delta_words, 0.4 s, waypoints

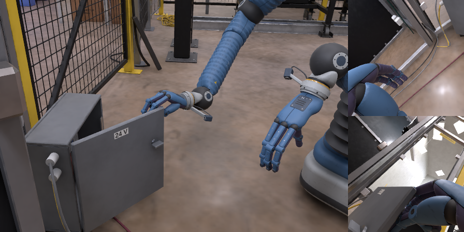R -68 531 972, -70 48 -53, -38 -88 -29, 25, tips 15 21 145, 24 61 143, 6 61 143, -9 32 70. L 274 455 688, 0 100 0, 76 0 65, 116, tips 15 27 139, 23 -111 142, 6 -111 142, -11 -111 137. Camera 837, 1 46 89, 100 -2 0

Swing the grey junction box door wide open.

R right 55 up 1 near 61 tipaway 1 tipright 2t500499500m500501500r500500499 L right 0 tipaway 0
